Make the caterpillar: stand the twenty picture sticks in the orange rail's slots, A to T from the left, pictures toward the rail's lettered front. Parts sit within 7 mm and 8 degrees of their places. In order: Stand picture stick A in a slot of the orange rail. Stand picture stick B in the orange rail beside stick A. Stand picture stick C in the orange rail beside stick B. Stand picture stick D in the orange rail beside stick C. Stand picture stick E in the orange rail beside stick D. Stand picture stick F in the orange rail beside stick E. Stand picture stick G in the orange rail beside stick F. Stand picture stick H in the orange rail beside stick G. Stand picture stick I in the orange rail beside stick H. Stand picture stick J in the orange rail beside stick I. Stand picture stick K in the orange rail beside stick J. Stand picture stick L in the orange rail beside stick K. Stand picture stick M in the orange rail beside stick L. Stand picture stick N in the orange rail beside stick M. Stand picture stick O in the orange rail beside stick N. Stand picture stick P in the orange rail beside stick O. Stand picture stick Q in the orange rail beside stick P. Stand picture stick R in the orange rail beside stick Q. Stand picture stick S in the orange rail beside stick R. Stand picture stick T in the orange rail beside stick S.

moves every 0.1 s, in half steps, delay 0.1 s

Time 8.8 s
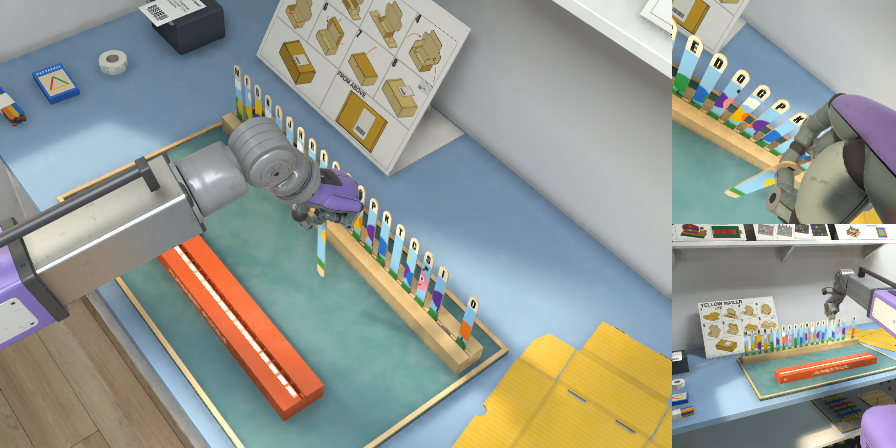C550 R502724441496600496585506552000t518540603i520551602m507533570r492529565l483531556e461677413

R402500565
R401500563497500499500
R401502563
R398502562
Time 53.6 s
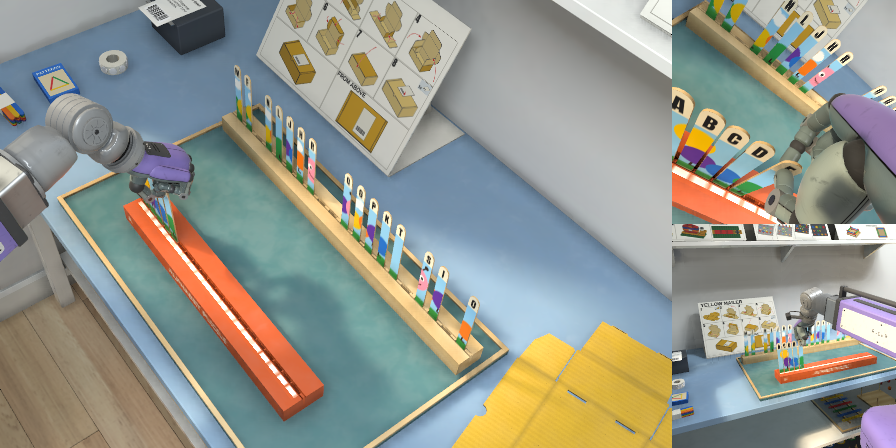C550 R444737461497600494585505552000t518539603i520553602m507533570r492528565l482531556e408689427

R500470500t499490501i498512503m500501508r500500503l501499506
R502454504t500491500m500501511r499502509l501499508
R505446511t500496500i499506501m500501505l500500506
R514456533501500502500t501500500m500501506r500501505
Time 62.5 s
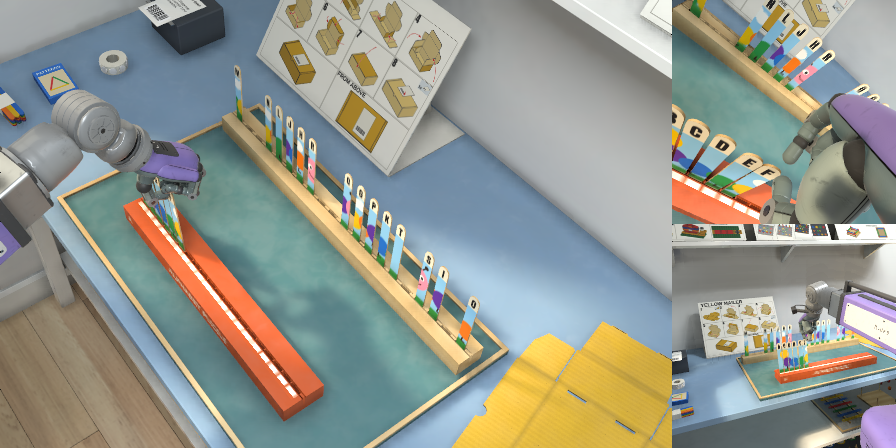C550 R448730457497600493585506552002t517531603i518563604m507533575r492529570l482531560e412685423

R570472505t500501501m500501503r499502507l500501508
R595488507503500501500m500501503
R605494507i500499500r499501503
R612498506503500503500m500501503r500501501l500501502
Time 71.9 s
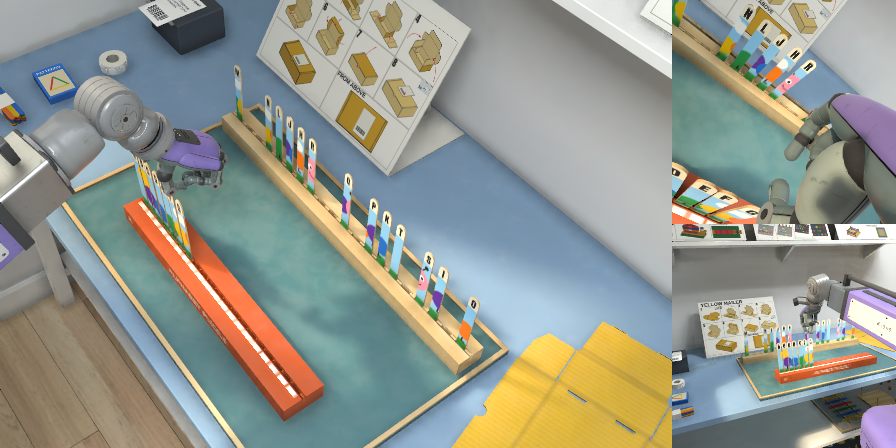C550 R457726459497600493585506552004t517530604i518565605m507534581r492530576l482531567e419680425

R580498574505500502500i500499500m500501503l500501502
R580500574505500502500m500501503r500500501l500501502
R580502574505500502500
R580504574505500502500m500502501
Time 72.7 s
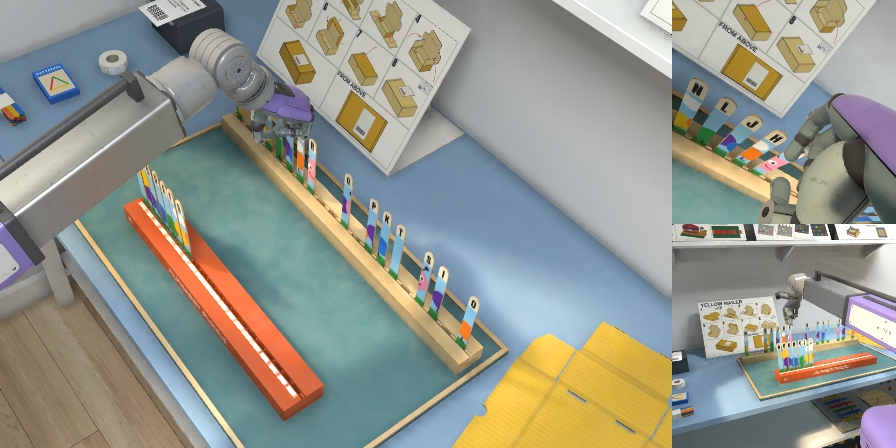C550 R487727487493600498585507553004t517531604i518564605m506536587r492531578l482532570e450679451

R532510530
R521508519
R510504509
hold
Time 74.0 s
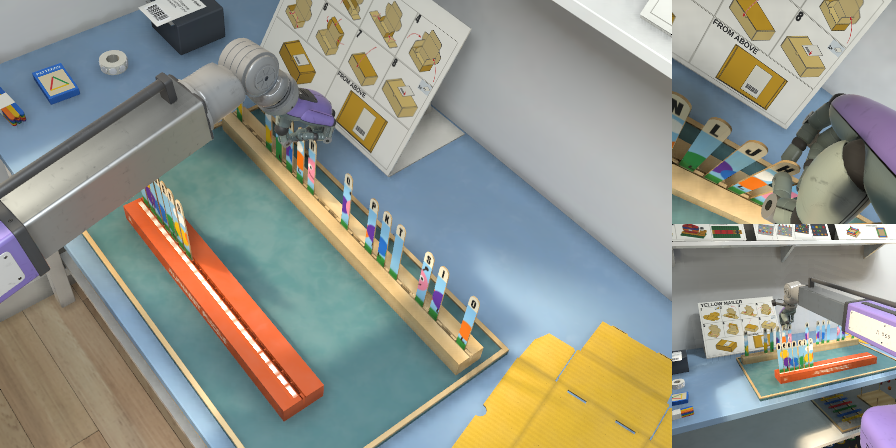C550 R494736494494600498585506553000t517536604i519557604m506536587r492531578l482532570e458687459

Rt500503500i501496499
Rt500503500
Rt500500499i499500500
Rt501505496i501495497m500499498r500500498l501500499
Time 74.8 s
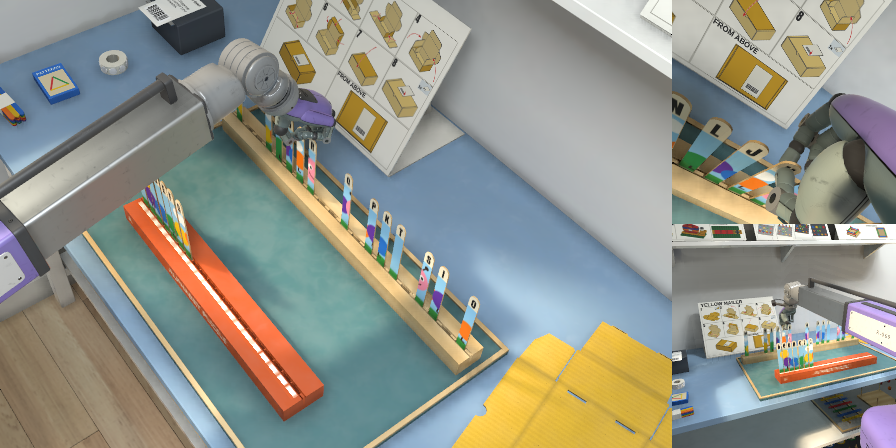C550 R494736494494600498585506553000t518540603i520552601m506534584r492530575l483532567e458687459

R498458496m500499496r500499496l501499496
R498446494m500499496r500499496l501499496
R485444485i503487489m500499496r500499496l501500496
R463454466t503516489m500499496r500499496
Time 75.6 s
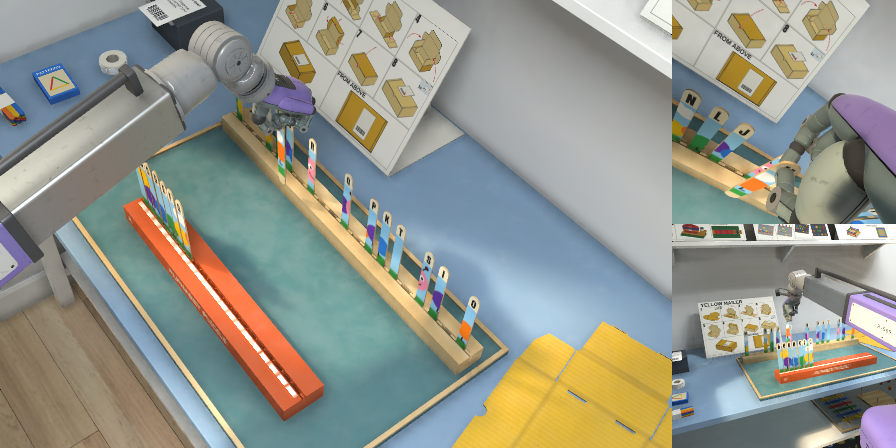C550 R485723484495600498585505553000t517541603i520551602m507531574r492528567l483530558e448676450

R432504399
R433504401495500498500i503486488m500501498r500500497
R431508406
R432512414496500500500
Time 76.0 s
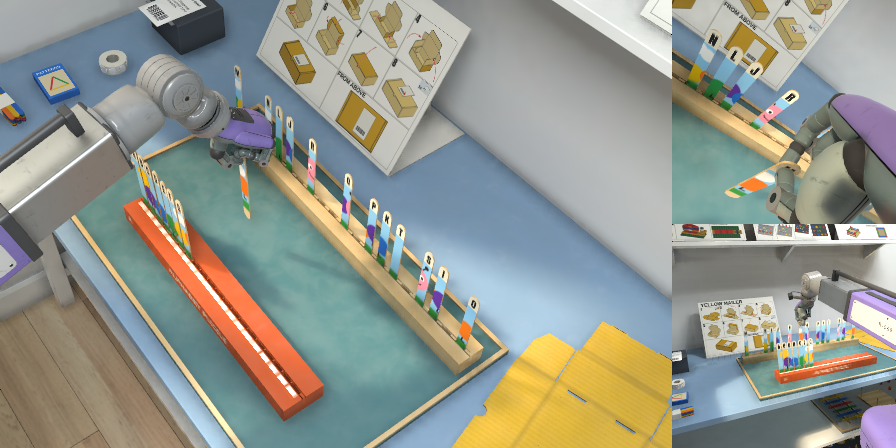C550 R471724466497600496585505553000t517541603i520551602m507532571r492528565l483531556e434678432

R436514428
R442512442
R454510459
R466508471
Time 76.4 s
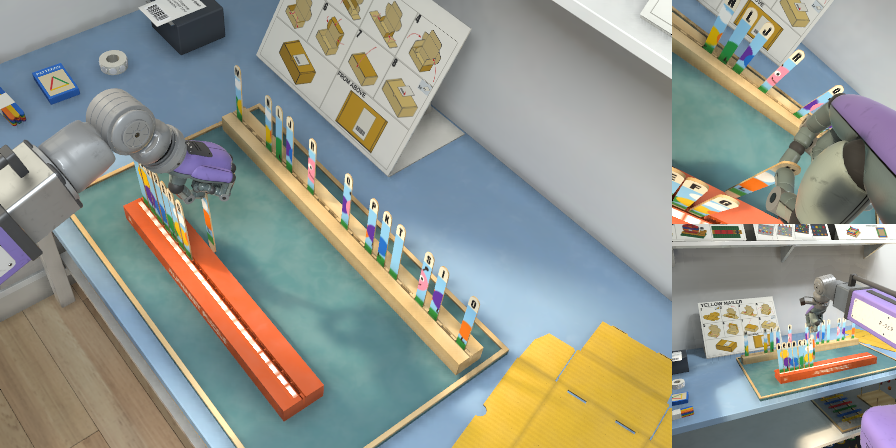C550 R459727451497600494585505552000t518541603i520551602m507532570r492528564l483531556e421681419

R479504483
hold
hold
hold
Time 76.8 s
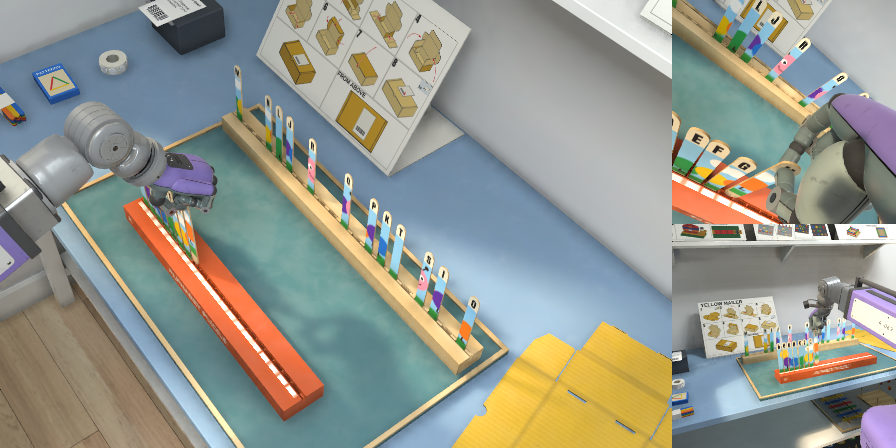C550 R454728448497600494585506552000t518541603i520551602m507532570r492528564l483531556e417682415

R499498498
hold
R499502498
R501506497502500499500
R503510497
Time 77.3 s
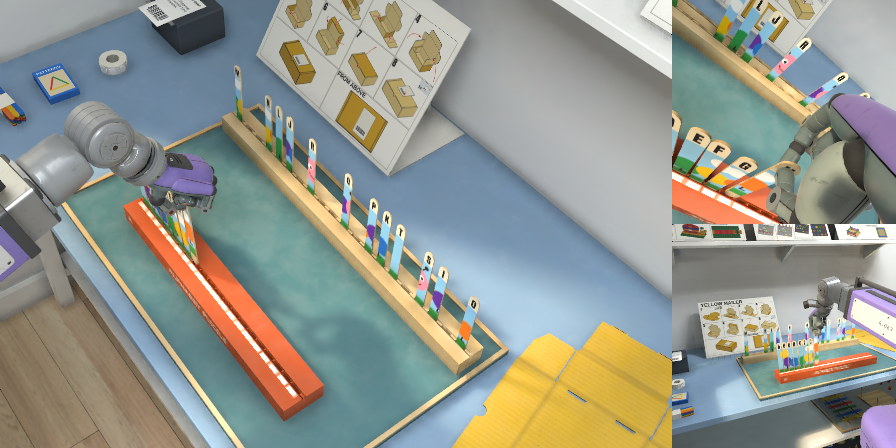C550 R454728448497600494585506552000t518541603i520551602m507532570r492528564l483531556e417682416

R501510497
R501512497
R499512498
R499512498
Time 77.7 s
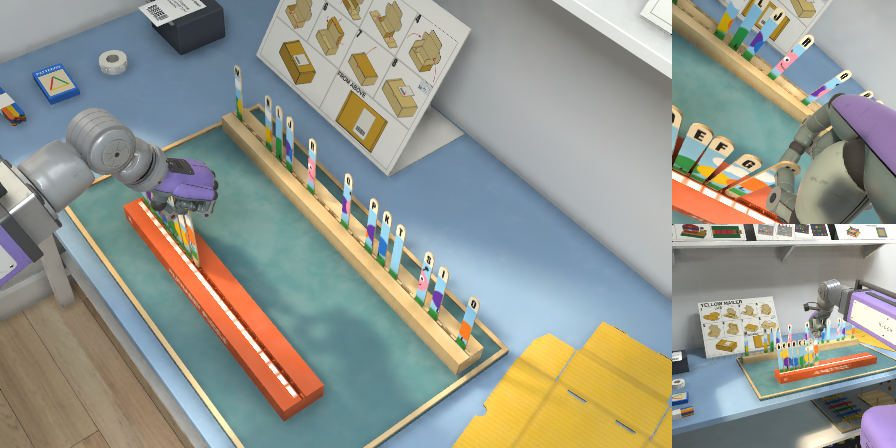C550 R454731448497600494585505552000t518541603i520551602m507532570r492528564l483531556e417684415

R499510498
R501510497
R501510497
R499512498
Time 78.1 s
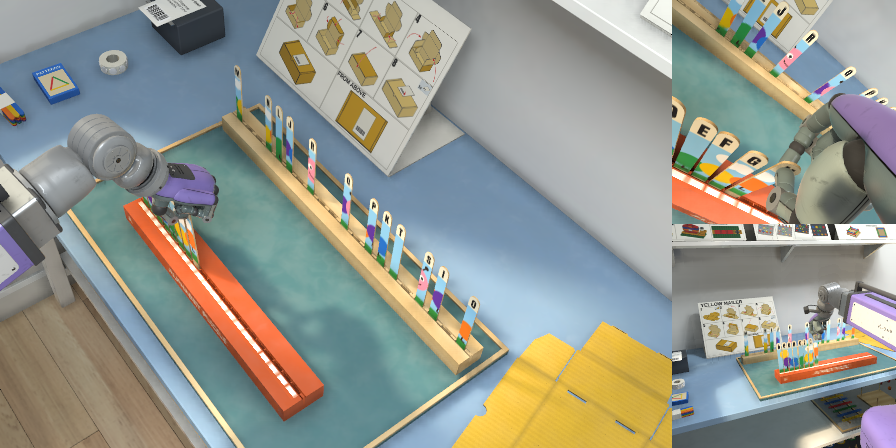C550 R454733448497600494585505552000t518541603i520551602m507532570r492528564l483531556e417686415

R499512498
R499512498
R501510497
hold
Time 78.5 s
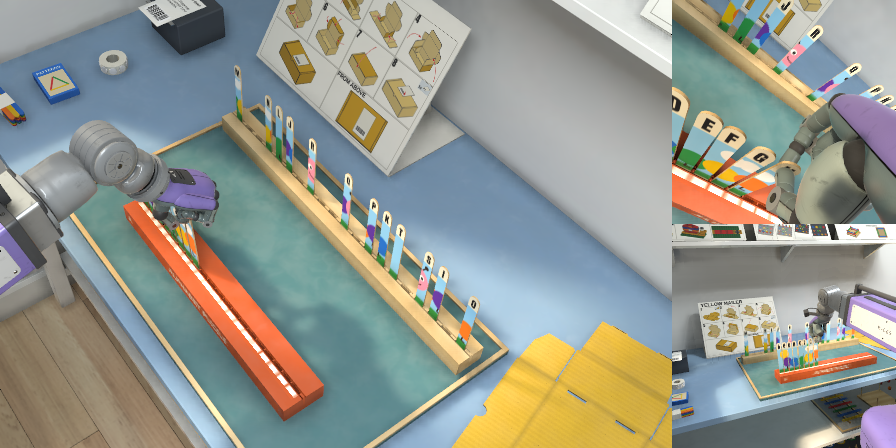C550 R454736448497600494585506552000t518541603i520551602m507532570r492528564l483531556e417688415

hold
hold
R499502498t501508495i501493494r500500499
R498502501t500500501i500500501r500500499
Rt500499500i500501500r499500500
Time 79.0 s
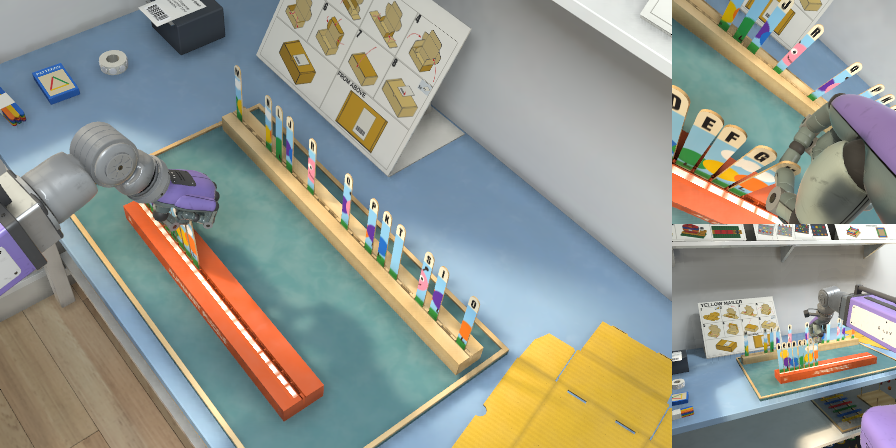C550 R454736448497600494585505552000t518540603i520551602m507532570r492528564l483531556e417689415

Rt500499500r499500500
Ri499501500r500500499
R499496498t500499500r500500499
R499484498t500495500i499505501m500500501r501500500
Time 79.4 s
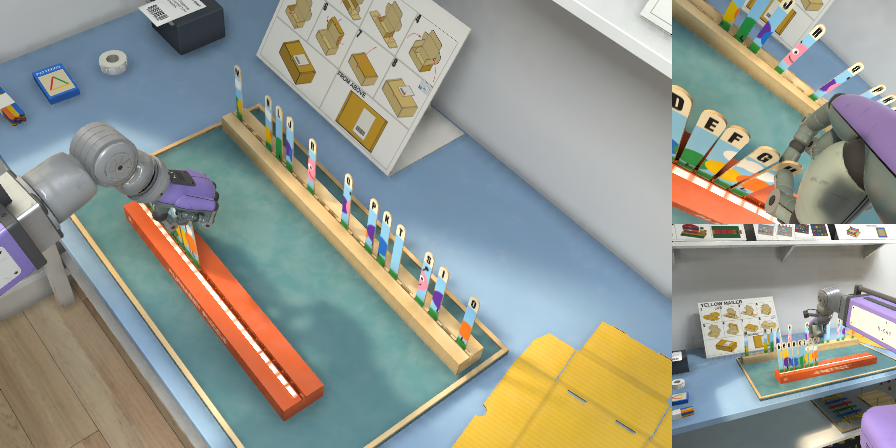C550 R454737448497600494585505552000t517539603i520553602m507532570r492528565l483531556e416689415

R501468497t500491501i498512503m500500506r500501505l500500502
R507452495t500491501m500502510l499500507
R517446493501500502500t500495501i499506501m500501508r499503507l499500510
R543456488t500499500m500501503r499502509l500501507
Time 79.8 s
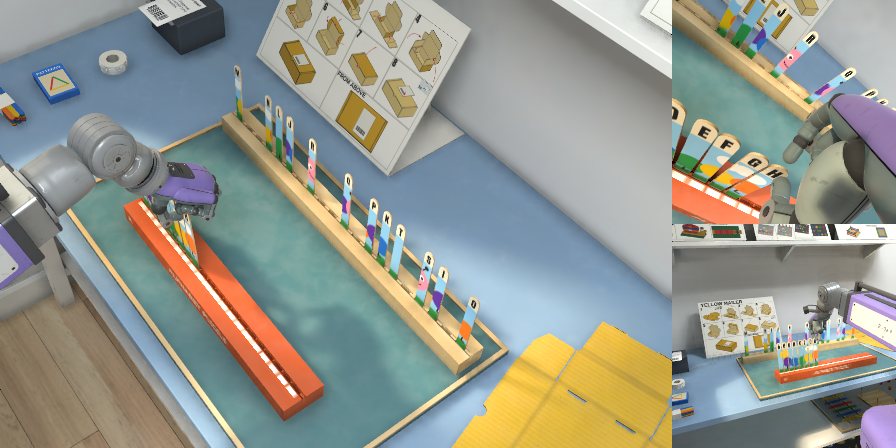C550 R454732448497600494585505552003t517530604i518563605m507532576r492529568l483531559e417685415

R572474480t500502500m500501503r499501503
R598488475m500501503r500501503l500501502
R608494473503502501500r500500502l500500504
R612498471m500501503r500500502l500500504
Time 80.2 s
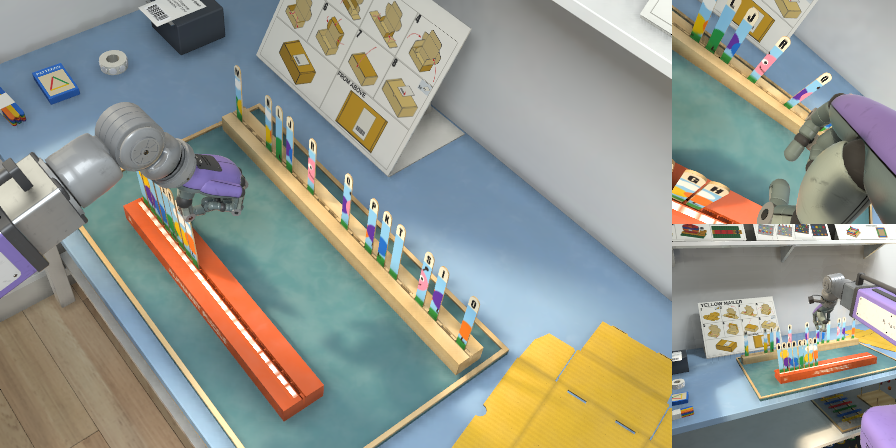C550 R466726445496600495585506553004t517530605i518565605m507534581r491531575l482532566e428680414

R611498469m500501503r500500502l500501503
R611500469502500499500m500501503l500501502
R611500469503500501500m499501502
R613500468503500501500m499501502
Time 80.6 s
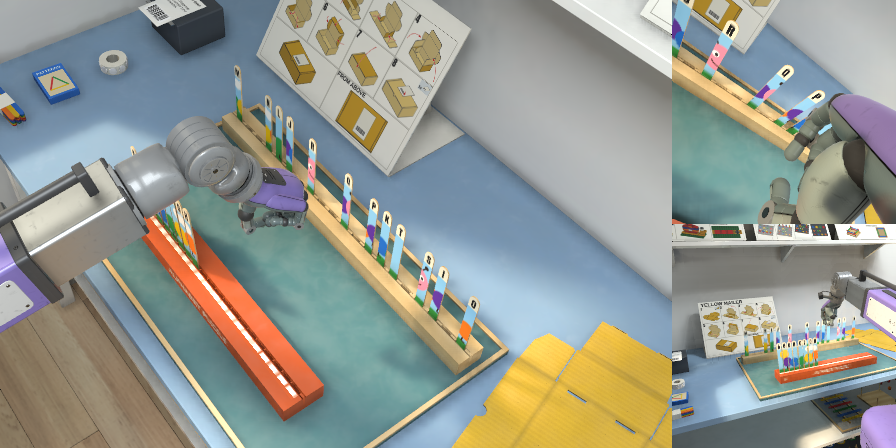C550 R488726440495600496585506552004t517531604i518565605m507535585r492531578l482532570e448679411

R612500471503500501500
R612500471m500501501
R612500471502500499500
R609502470502500499500
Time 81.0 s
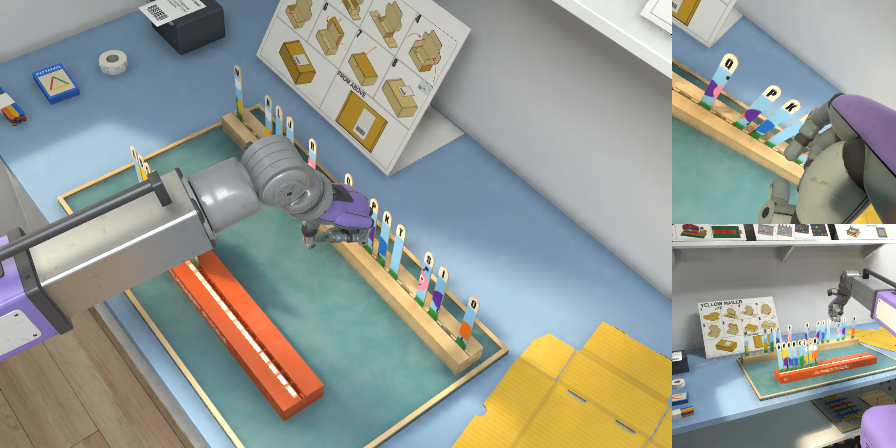C550 R510726434493600497585507553004t517531604i518565605m506536586r492531579l482532570e470679407

R607504471
R602504473502502499500
R594504475
R580506478
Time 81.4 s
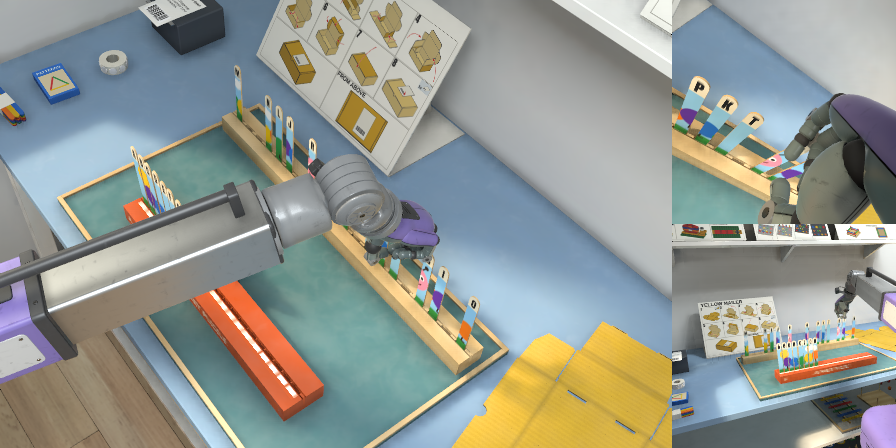C550 R531727429493600498585507552005t517531604i518565605m506536587r492531579l482532570e490679403

R566508480
R546508486
R531508491
R514504496
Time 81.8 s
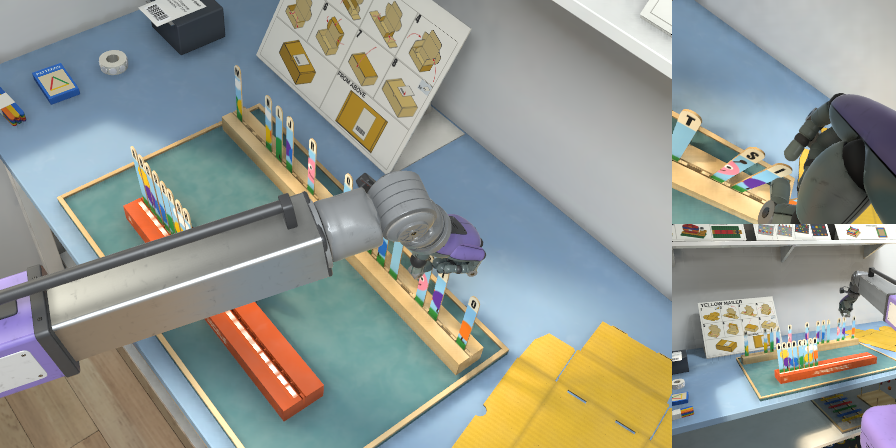C550 R545729425493600499585507552005t517531604i518565605m506536587r492531579l482532570e503680400

R505500496
hold
hold
hold
R501516502500498500500t500503500i500497500
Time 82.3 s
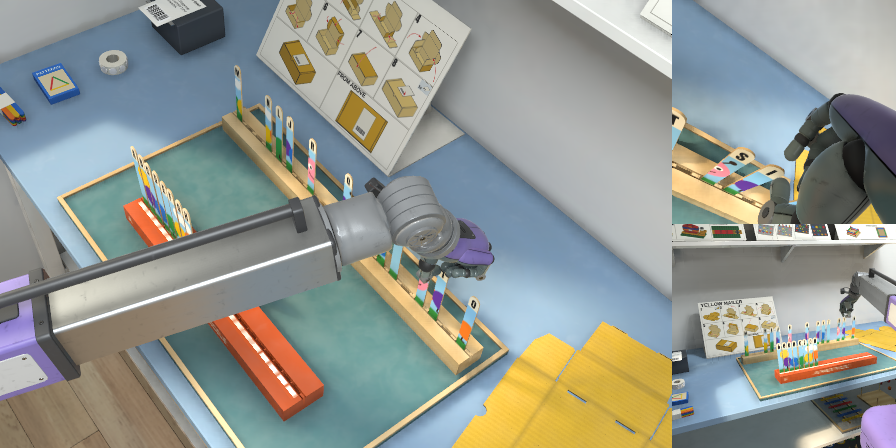C550 R547730425493600499585506552005t517531604i518565605m506536587r492531579l482532570e505681400

R503532503t500505499i500495499
R503534503i501495499
R501520502t500503500i501495499
Ri501495499
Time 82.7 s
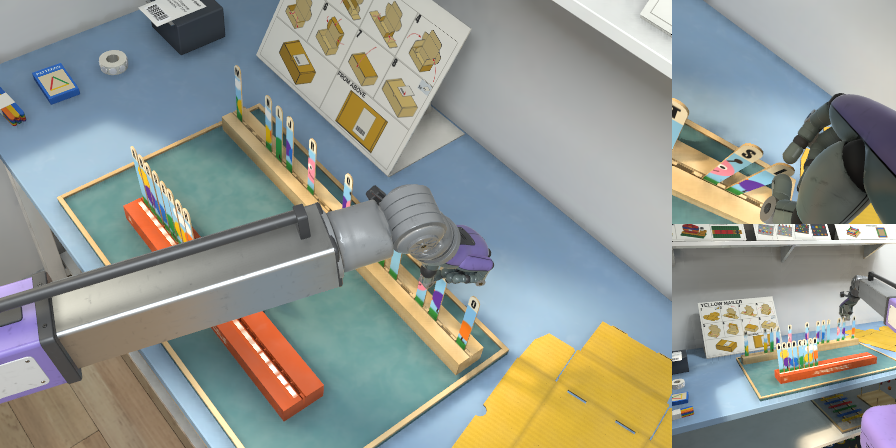C550 R548735425493600499585507553000t517535604i518561604m506536587r492531579l482532570e506685400

R497500499t500501500i500495499
Rt500502500i500495499
Rt500503500
R499498498t500504500i500498499
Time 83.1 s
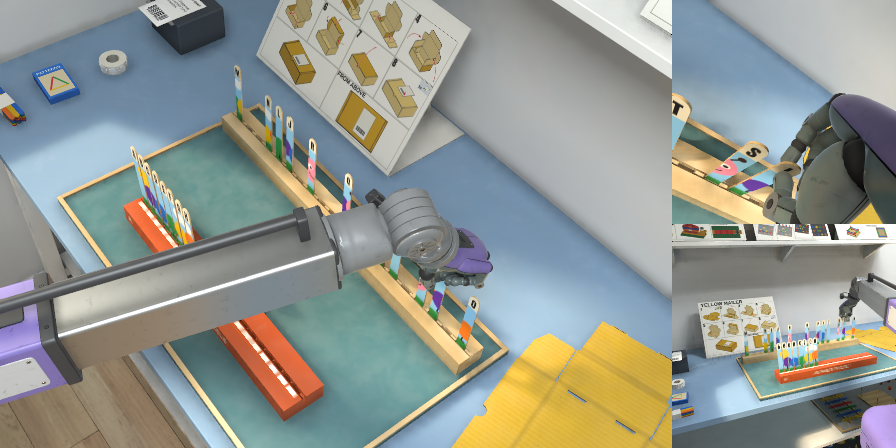C550 R547736426493600499585507553000t517537604i519555603m506536587r492531579l482532570e506687400

hold
Rt501502498i501496498m500500499r500500499
Rt501508493i502490493m500499496r500499496l501499497
Rt502514489i503486488m500498496l501499496
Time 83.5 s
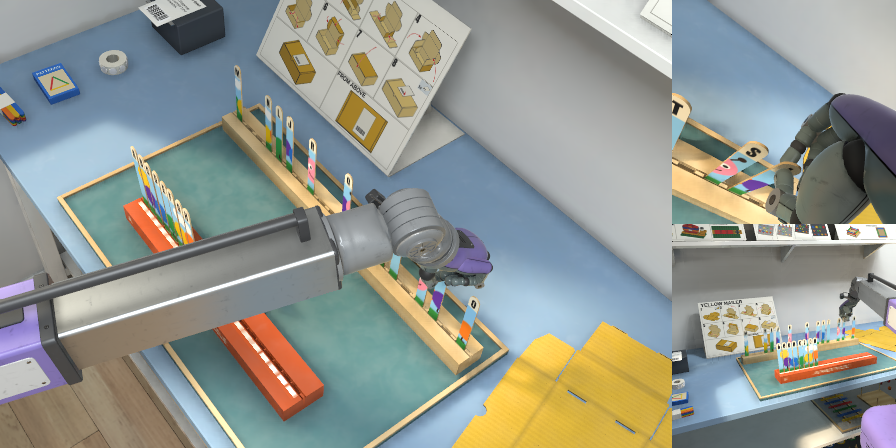C550 R548736426493600499585507553000t517540604i520554603m506536586r492531579l482532570e506687400

R499490498t502515489i503487489m500498496r500499496l502499496
R499476498t503516489i503486489m500498496r500499496l502499496
R498458496m500499496r500499496l501499496
R498444496m501499496r500499496l501499496
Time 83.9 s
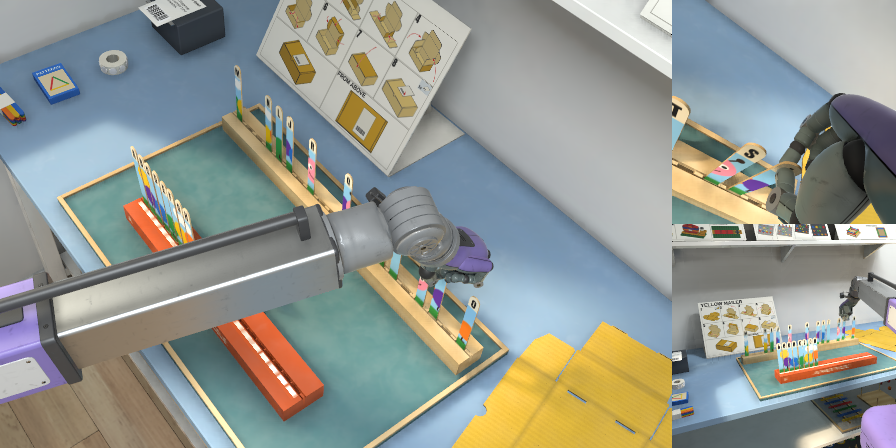C550 R548734426493600499585507553000t517540603i520551601m506534581r492530574l483531565e506685400

R484446487m501499496r500499496l501499496
R458456473m500499496r500499496
R427472473m500499496r500499496l500500498
R404486489m500499496r500499496
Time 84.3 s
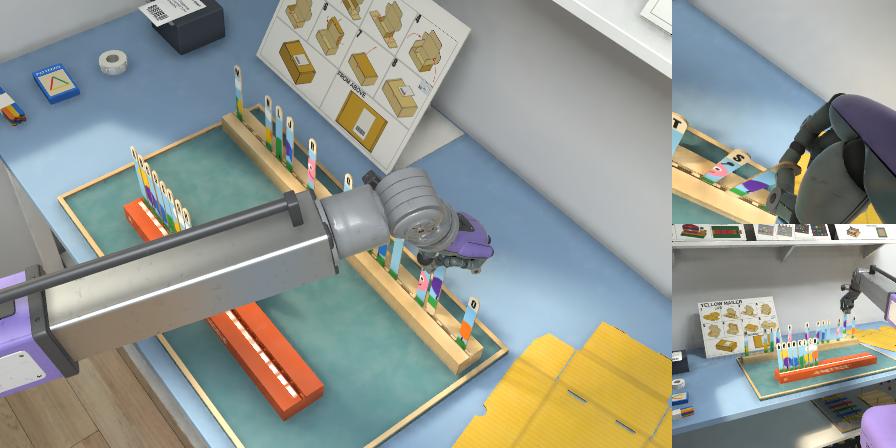C550 R544725424493600499585506553000t517540603i520551602m507533576r492529570l484530560e503677398

R388494514
R385500531497500499500m500500497r500500496l500501499
R386500539
R388500542497500499500
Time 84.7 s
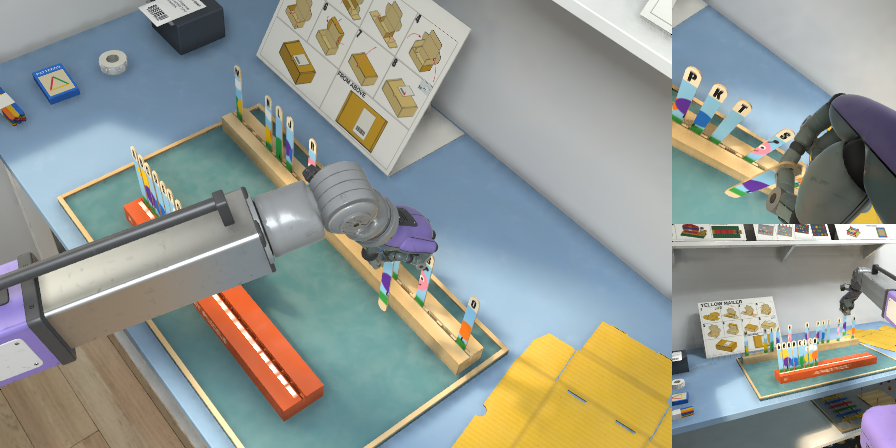C550 R525723425494600498585506553000t517540603i520551602m507532572r492528567l483530558e483676399

R388500542497500499500
R388500542497500497500
R389502542
R389502542497498499500
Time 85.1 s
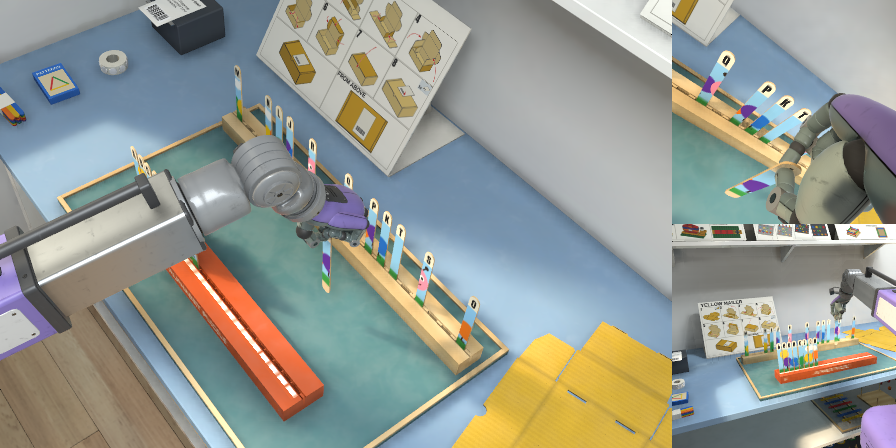C550 R503724433496600496585505552000t517540603i520551602m507532571r492528565l483531557e462677406

R389504540
R387506536498500501500
R390508528498500501500
R396508521
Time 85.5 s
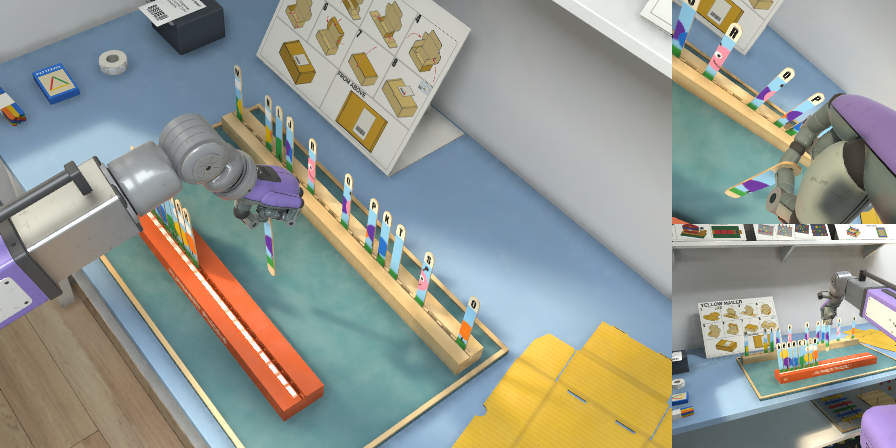C550 R482725441497600495585505553000t517540603i520551602m507532571r492528565l483531557e441679412

R409508511
R422508501
R440508493
R458506490
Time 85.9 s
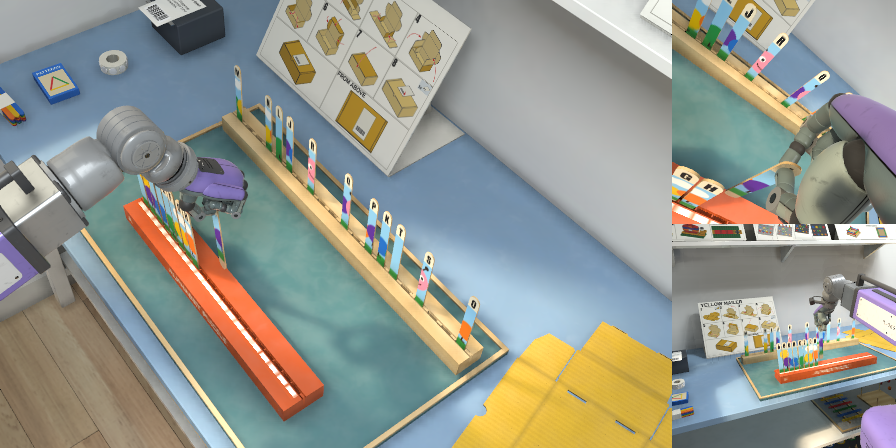C550 R463727445498600494585505552000t517540603i520551602m507532571r492528565l483531557e425681414

R476504491
hold
hold
hold
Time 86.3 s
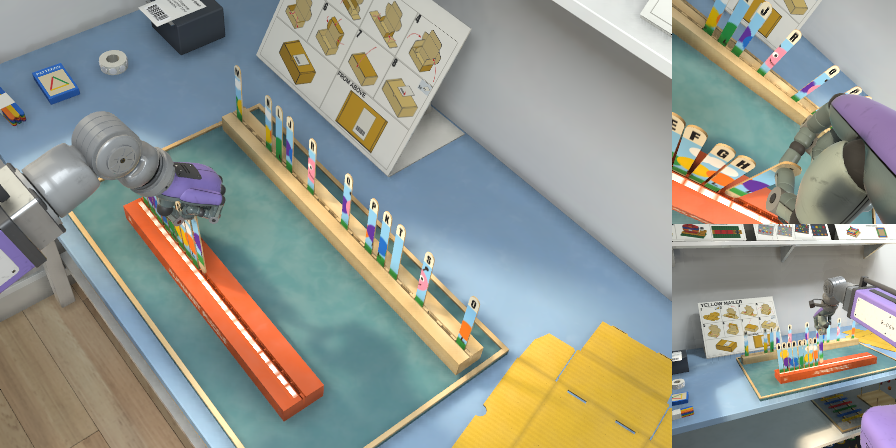C550 R457728443497600494585506553000t517540603i520551602m507532571r492528565l483531557e419682412

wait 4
R501500497
hold
hold
hold
R500500500
R502504499
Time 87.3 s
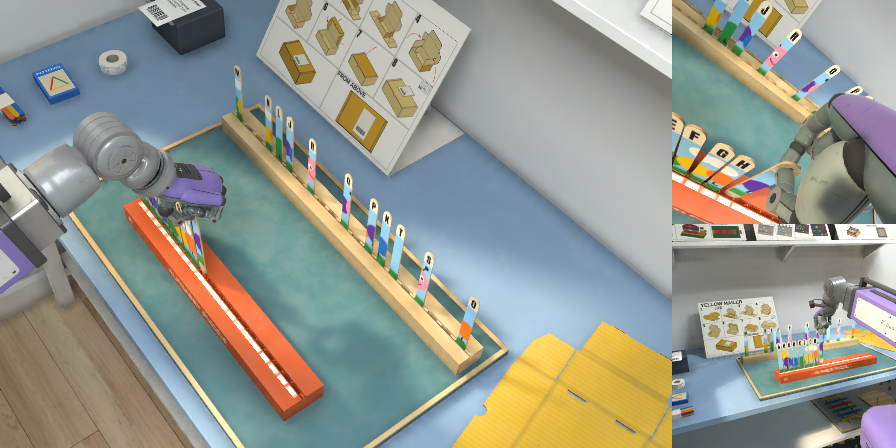C550 R458728443497600494585506553000t517540603i520551602m507532571r492528565l483531557e419682412

R502508499
R501510497
R498512496
R498512496
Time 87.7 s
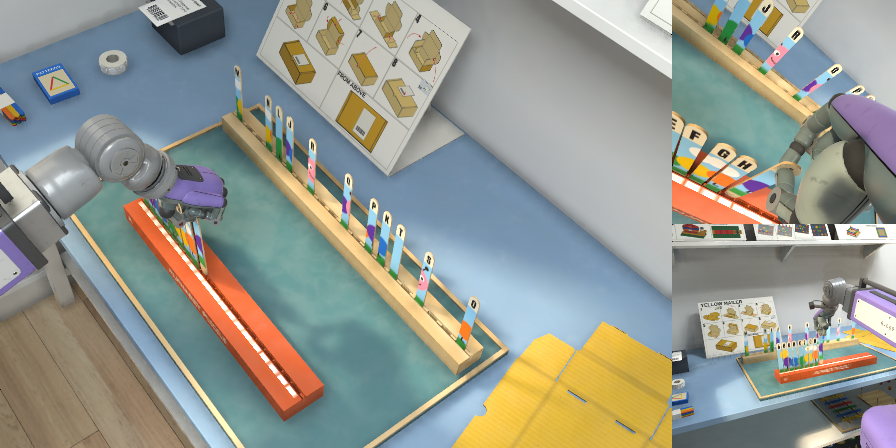C550 R458730444497600494585506553000t517540603i520551602m507532571r492528565l483531557e420683412

R499512498
R501510497
R501510497
R501510497
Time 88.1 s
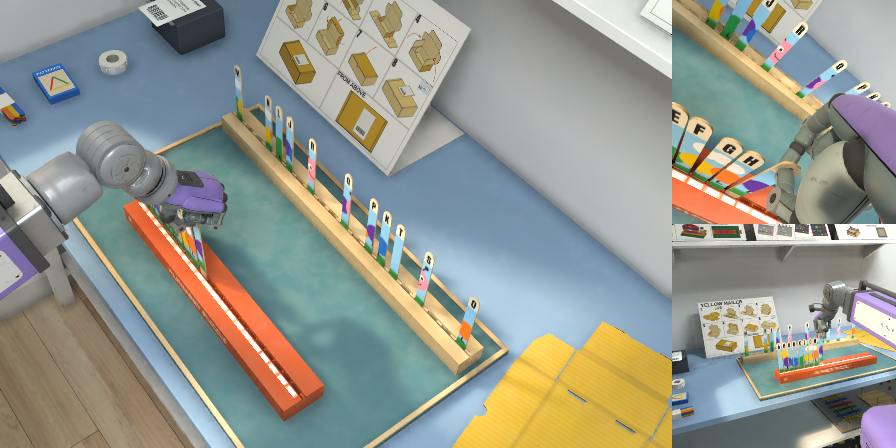C550 R458732444497600494585506553000t517540603i520551602m507532571r492528565l483531557e420685412

R499512498
R499512498
R499512498
R499508498
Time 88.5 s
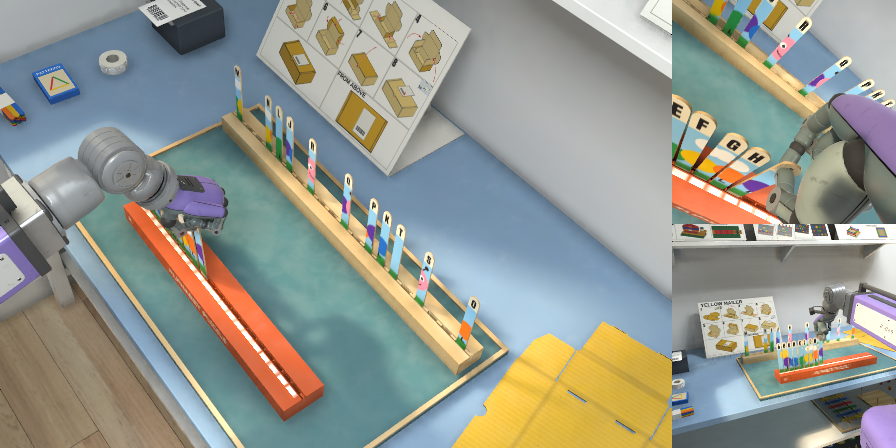C550 R458735443497600494585506553000t517540603i520551602m507532571r492528565l483531557e420687412

R499504498
hold
hold
Rt502510494i502492494m500500499
R500500500t500502499i500498499m500500499r500500499
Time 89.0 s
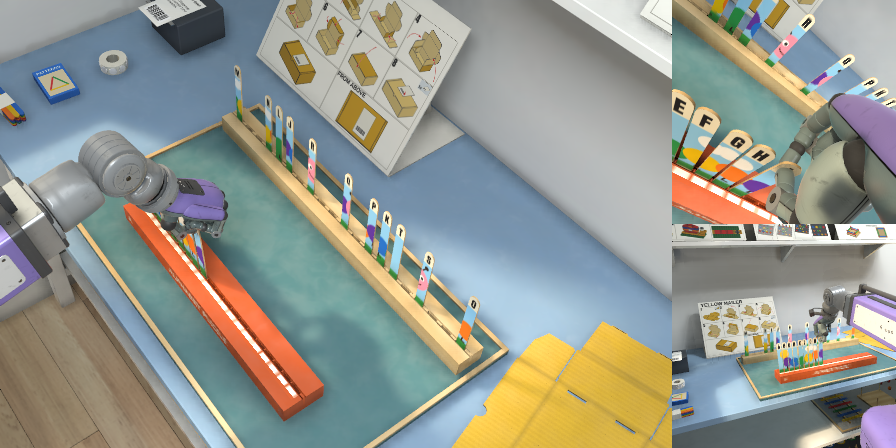C550 R458736444497600494585506553000t517540603i520551602m507532571r492528565l483531557e419688412

Rt500499500i500501500m500500501r500500499
Rm500500501r499500500
R499500498t500499500i500501500r499500500
R499498498t500498501r500500499
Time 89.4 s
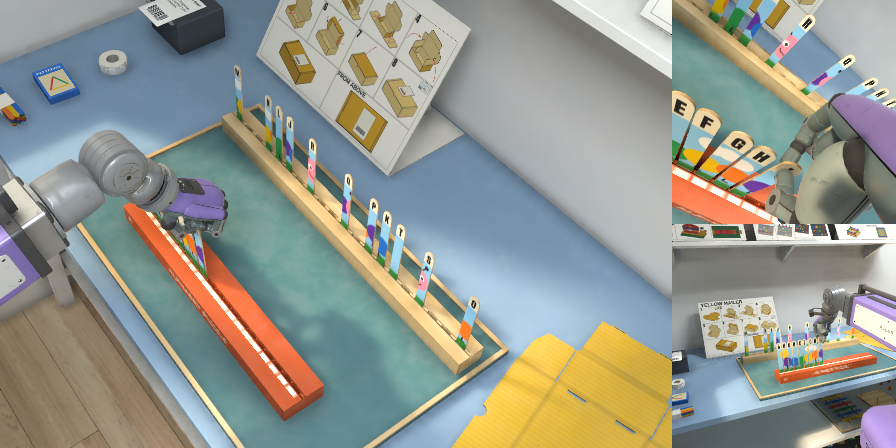C550 R458736444497600494585506553000t517539603i520553602m507532571r492528565l483531557e419689412

R499484498t500495500i499503501r500500499
R500468500t500493500i498511503m500501506r500500503l500500502
R504452505t500491501i498512503l500501509
R508446514t500495501i499507501m500500508r500502508l500500507
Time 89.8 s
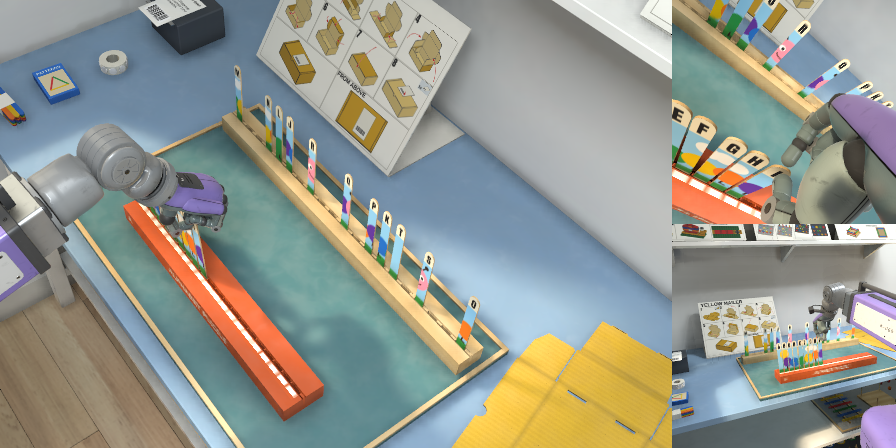C550 R458733444497600494585506553000t517533603i519560604m507533575r492528567l483531558e419686412

R523456538503502501500t501499500m499502508l500500507
R537474565t500502500m499502507l500500505
R549490588503500501500m499503505r499501503l500500504
R555496596503500503500t500501500m500501503r499501503l500501502
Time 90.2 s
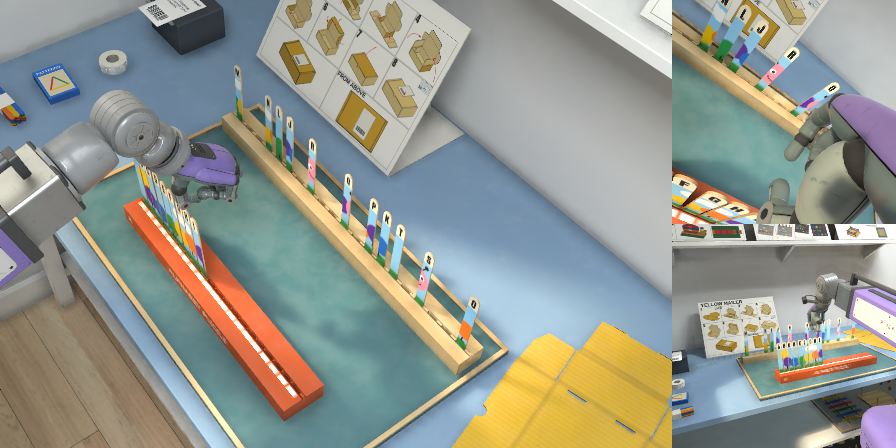C550 R463725453496600495585506552004t517530604i518564605m506534584r492530575l482531567e424680419

R556498600m500501502l500501502
R557500602505500502500m500501502r500501501l500501502
R558502603505500502500m500501501l500501502
R559504601505500502500l500501502
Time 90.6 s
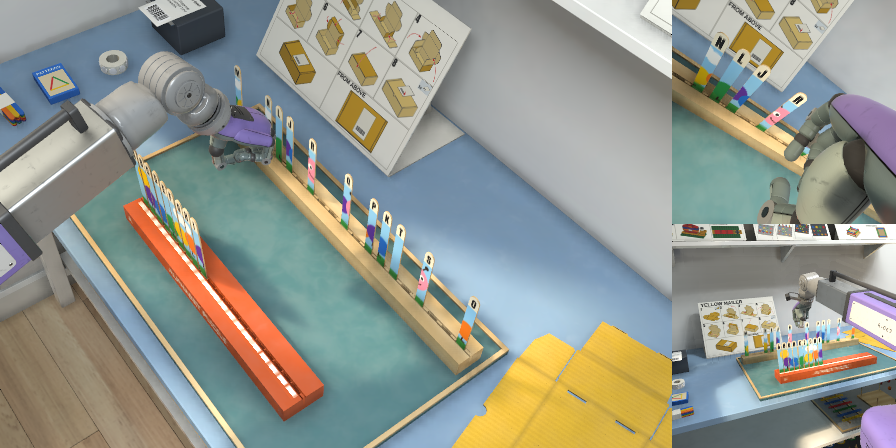C550 R474726473494600497585507552004t518531604i518564605m506536586r491531578l482531569e436678437

R554506594
R548508586504500500500
R540510572
R534510557
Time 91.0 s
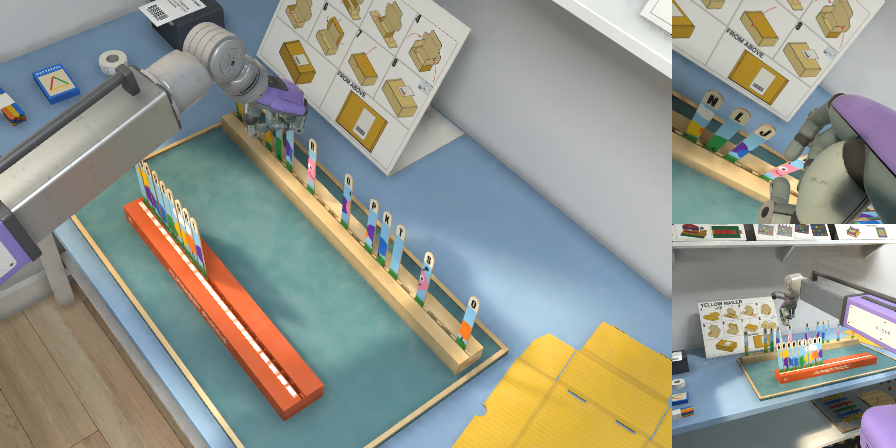C550 R484727491493600498585507552004t518531604i518564605m506536587r491532578l482532570e448679454

R524510540
R516508526
R507504512
hold
